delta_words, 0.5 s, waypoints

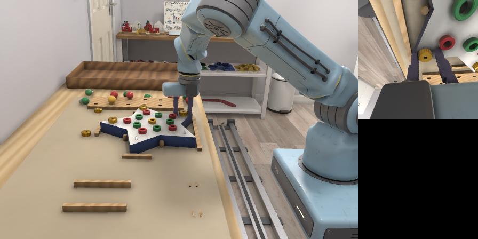R 39 359 939, 0 100 0, -98 0 -17, 31. Base. Camera 1181, 1 38 92, 100 -3 0

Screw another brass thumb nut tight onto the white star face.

R left 9 away 12 ccw 61
